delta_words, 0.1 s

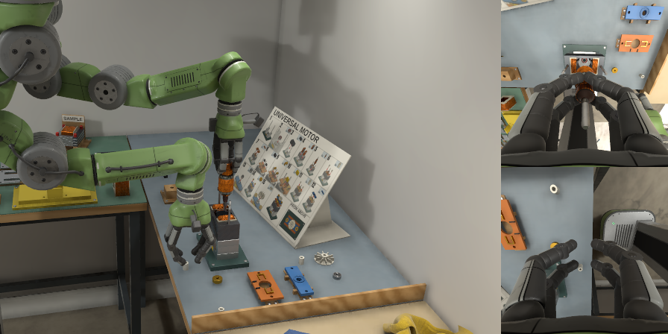R -94 793 1216, 0 100 0, -96 0 -29, 20, tips 18 -18 146, 18 18 147, -18 18 146, -18 -18 146. L -19 650 1408, 0 100 0, 29 0 -96, 0, tips 20 6 145, 18 -8 145, -18 -6 144, -18 8 145. Base. Camera 1703, 3 42 91, 100 -7 0

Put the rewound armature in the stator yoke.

R right 0 open 1t500500500i500500499m500500499r500500501 L down 6 away 1t499491495i500516491m500514493r500484492
